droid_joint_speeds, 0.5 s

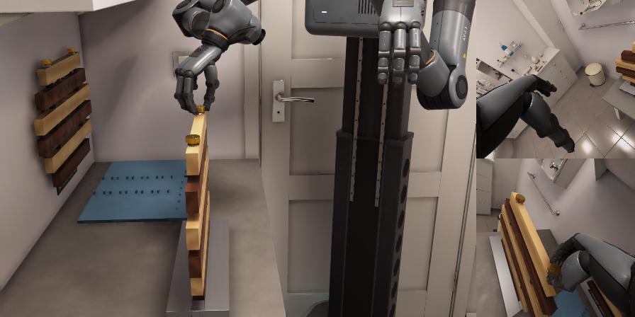R joints 25 62 -47 131 23 -87 85, 509 -205 352, 0 1 -100, 94 -35 -1, 19, tips 16 28 123, 25 65 124, 6 63 124, -13 40 61. L joints 20 8 -12 128 -11 -115 30, 509 216 465, 0 0 -100, -94 -33 0, 96, tips 17 13 122, 29 -106 123, 6 -107 125, -18 -107 121. Torso joints 897. Camera 1424 490 627, -79 -51 -33, -54 84 -2

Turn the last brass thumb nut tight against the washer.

[0.13, -0.32, -0.07, -0.17, -0.06, -0.62, 0.56, 0.96, 0.001, 0.002, 0.000, 0.000, 0.000, 0.000, 0.000, -0.002, 0.000, 0.000, 0.002, -0.008, -0.01, 0.00, 0.00, 0.00, 0.00, 0.00, 0.00, 0.00, 0.000, 0.000, 0.000, 0.000, 0.000, 0.000, 0.000, 0.000, 0.000, 0.000, 0.000, 0.000, 0.001]
